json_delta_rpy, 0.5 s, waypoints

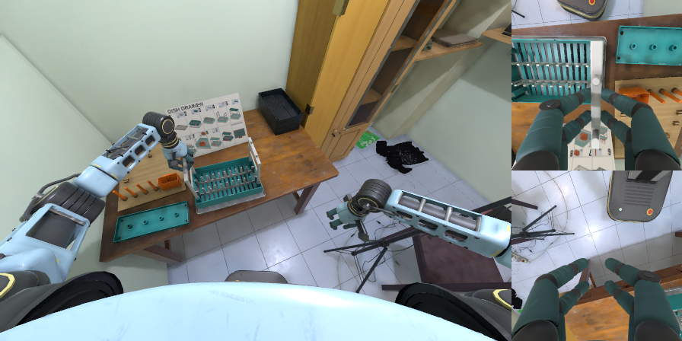R 335 -299 209, 0 0 -100, -9 100 0, 22, tips 19 -19 131, 19 19 131, -19 19 131, -19 -19 131. L 542 316 254, 1 -2 -100, -32 95 -2, 6, tips 18 11 129, 19 -12 131, -19 -12 130, -19 10 130. Base. Camera 127 3 835, 56 2 -82, 3 -100 0

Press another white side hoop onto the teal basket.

{"right": {"position": {"x": -0.9, "y": -0.4, "z": -0.1}, "grip": 0.20, "thumb": {"thumb_x": 0.0, "thumb_y": 0.0, "thumb_z": -0.8}, "index": {"index_x": 0.0, "index_y": 0.6, "index_z": 0.0}, "middle": {"middle_x": 0.0, "middle_y": 0.2, "middle_z": 0.0}, "ring": {"ring_x": 0.0, "ring_y": -0.7, "ring_z": 0.0}}, "left": {"position": {"x": -1.4, "y": 0.5, "z": -0.1}, "rotation": {"roll": 0.1, "pitch": 0.1, "yaw": 0.0}, "grip": 0.00, "thumb": {"thumb_x": 0.0, "thumb_y": -9.5, "thumb_z": -4.5}, "index": {"index_x": 0.0, "index_y": 13.9, "index_z": -8.5}, "middle": {"middle_x": 0.0, "middle_y": 14.5, "middle_z": -8.0}, "ring": {"ring_x": 0.0, "ring_y": -13.0, "ring_z": -8.0}}}
